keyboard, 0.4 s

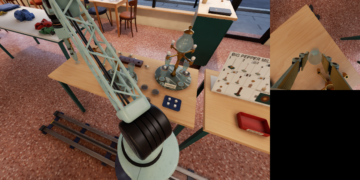R -592 609 939, 0 100 0, -37 0 93, 56. Base. Camera 727, 0 78 62, 100 0 0

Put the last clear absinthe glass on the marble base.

> d29 r28 s24 x6
